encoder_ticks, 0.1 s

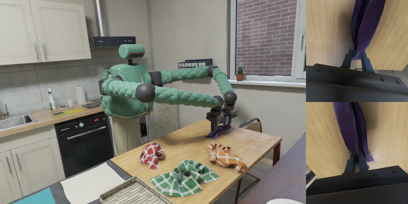R joints 92 7 -106 83 -79 76 -16, 746 196 174, -14 0 -99, 99 0 -14, 12. L joints 97 54 -112 101 96 -79 -45, 753 350 175, -14 1 -99, -99 0 14, 27. Torso joints 688. Base. Camera 1498 -898 707, -77 60 -23, 63 78 -8
3094,2122,846,2997,1153,2918,1871,12,3155,2667,769,3202,3139,1155,1534,27,688,0,0,2048

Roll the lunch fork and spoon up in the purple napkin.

3093,2122,846,2996,1154,2918,1869,6,3158,2669,772,3203,3142,1148,1533,27,688,0,0,2048
